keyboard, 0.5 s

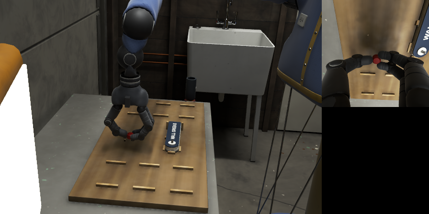R -79 542 1054, 0 100 1, 100 1 -10, 10, tips 0 -18 158, 15 15 160, -15 15 160. Base. Camera 606, 1 38 92, 100 -4 0

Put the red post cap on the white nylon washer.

> d65 r8 s13 x10
